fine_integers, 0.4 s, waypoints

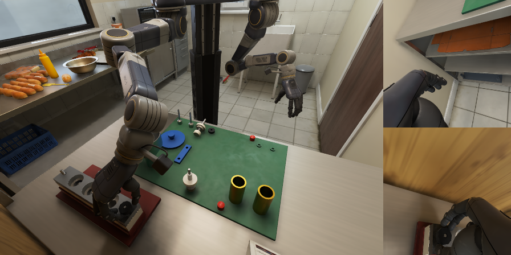R 654 -463 924, 0 0 -100, 39 -92 0, 32, tips 15 23 125, 24 70 126, 6 70 125, -10 40 65, -21 39 58. L 302 270 832, -9 0 -100, -100 0 9, 96, tips 15 12 123, 21 -106 124, 4 -106 125, -13 -107 122, -28 -104 102. Base. Camera 898 -341 1321, -76 17 -63, 26 96 -6
65388,-46338,92400,30762,6274,-47,3196,1538,2310,12465,2392,6984,12554,600,7028,12528,-1008,4014,6489,-2136,3905,5833,30233,26969,83230,21717,-21787,-981,9600,1511,1199,12309,2106,-10566,12423,401,-10620,12530,-1250,-10690,12154,-2810,-10438,10221,0,0,0

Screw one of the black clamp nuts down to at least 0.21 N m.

65267,-46422,92419,26226,17232,-6,3199,1551,2364,12470,2390,6991,12552,673,6990,12531,-990,4087,6530,-2139,3871,5952,30200,26931,83270,21731,-21790,-988,9600,1511,1199,12309,2106,-10566,12423,401,-10620,12530,-1250,-10690,12154,-2810,-10438,10221,-6,-1,2
